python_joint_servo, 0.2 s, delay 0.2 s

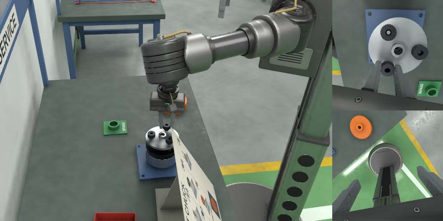R joints 115 14 -72 143 -82 33 -134, 299 -101 410, 0 0 -100, 0 -100 0, 110. L joints 92 48 -117 126 -68 -13 89, 389 313 143, -1 0 -100, 97 24 -1, 25. Torso joints 898. Base. Camera 130 1256 957, 21 -76 -61, -96 -29 3
right.servo_j([2.014, 0.244, -1.261, 2.501, -1.438, 0.581, -2.347])
right.gripper.move(0.110)
left.servo_j([1.601, 0.841, -2.036, 2.203, -1.195, -0.232, 1.549])
left.gripper.move(0.025)
torso.move(0.898)
base.move(0.000, 0.000, 0.000)

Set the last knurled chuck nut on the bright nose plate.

right.servo_j([2.017, 0.245, -1.261, 2.496, -1.440, 0.585, -2.353])
left.servo_j([1.621, 0.828, -2.066, 2.203, -1.179, -0.234, 0.568])
left.gripper.move(0.000)
torso.move(0.896)
